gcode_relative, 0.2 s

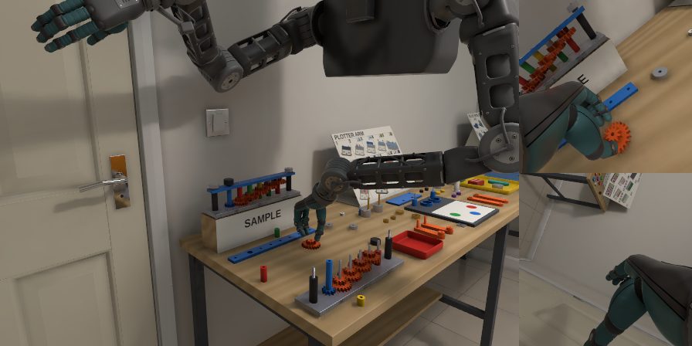R 744 -135 534, 53 -72 -44, 75 64 -15, 96, tips 15 -12 123, 21 106 124, 4 106 125, -13 107 122. L 194 -73 38, 0 -1 -100, 7 100 -1, 33, tips 15 -23 124, 24 -71 126, 6 -71 126, -10 -40 66. Base. Camera 923 579 451, -62 -75 -23, -77 64 -2

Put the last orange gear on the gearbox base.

T2 G91 G1 X0.2 Y0.8 Z-8.6 A0.0 B0.0 C0.0 S32.9
